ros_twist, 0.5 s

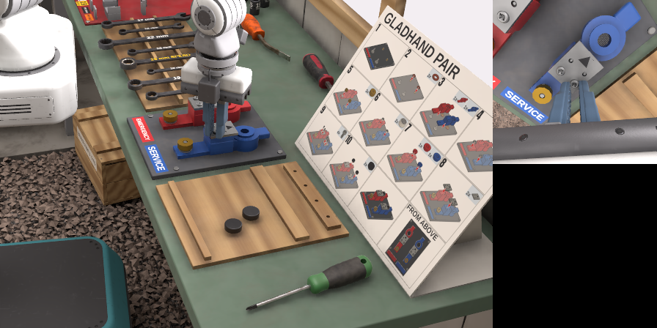R 406 -341 65, 1 0 -100, 86 -51 0, 10. Base. Camera 193 -1447 775, 20 80 -57, 98 -20 5

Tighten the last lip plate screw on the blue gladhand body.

twist: {linear: {x: -0.002, y: 0.004, z: 0.000}, angular: {x: 0.00, y: 0.00, z: -0.76}}
gripper: {position: 0.000}
cmd_vel: {linear: {x: 0.000, y: 0.000}, angular: {z: 0.000}}
